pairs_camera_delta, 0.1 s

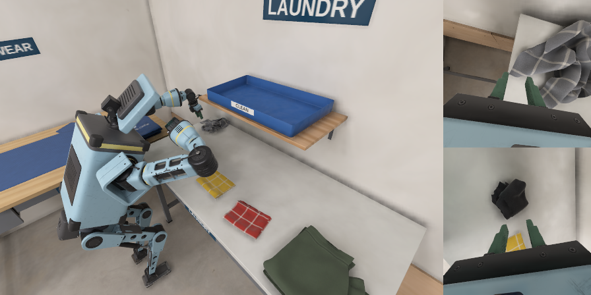R -154 -4 1219, 36 48 80, 68 -72 12, 39. L -171 -243 1695, 27 65 71, 65 41 -63, 36. Base. Camera 860, -6 -80 -59

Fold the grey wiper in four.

R: position x=-1 y=+0 z=+0 | L: position x=+0 y=-1 z=+1 rotation rx=+0.2 ry=+0.0 rz=-0.1 | base forward=+0 left=+0 turn_left=+0.0
